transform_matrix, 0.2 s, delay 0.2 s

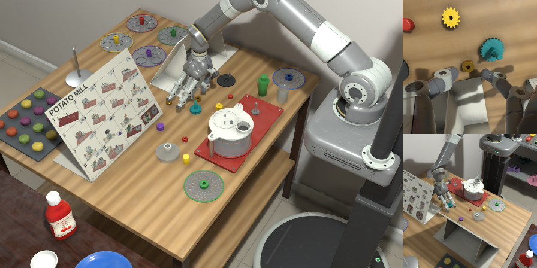R 692 -68 52, 1 5 -100, 24 97 5, 40, tips 0 -33 176, 30 125 157, 0 31 178, -30 125 157. Camera -149 1188 1373, 38 -58 -72, -84 -55 0
matrix: -0.970 0.242 0.011 0.692 0.243 0.969 0.050 -0.068 0.001 0.051 -0.999 0.052; gripper: 0.040; thumb: 0.000 -0.033 0.176; index: 0.030 0.125 0.157; middle: 0.000 0.031 0.178; ring: -0.030 0.125 0.157

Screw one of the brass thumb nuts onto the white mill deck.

matrix: -0.970 0.242 0.012 0.691 0.242 0.969 0.050 -0.068 0.001 0.052 -0.999 0.048; gripper: 0.041; index: 0.030 0.124 0.157; ring: -0.030 0.125 0.158
